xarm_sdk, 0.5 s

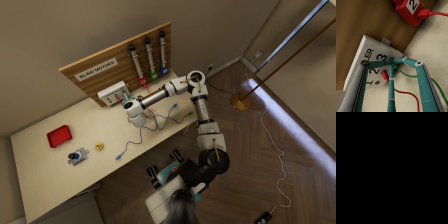R 700 -37 85, 86 -4 -50, -50 2 -86, 7, tips 0 -3 197, 11 7 200, -13 5 199. Camera 171 -36 916, 30 -20 -93, -56 -83 0
arm.set_servo_cartesian([699.8, -36.6, 85.5, -120.2, -0.1, -92.4])
arm.set_gripper_position(32)
arm.move_thumb(0.0, -2.7, 196.8)
arm.move_index(10.6, 7.0, 199.7)
arm.move_middle(-12.8, 5.0, 199.3)

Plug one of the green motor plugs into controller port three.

arm.set_servo_cartesian([678.2, -35.6, 95.4, -120.1, -0.1, -92.6])
arm.set_gripper_position(113)
arm.move_thumb(0.0, -17.4, 198.2)
arm.move_index(19.2, 12.5, 199.7)
arm.move_middle(-21.4, 11.9, 199.3)
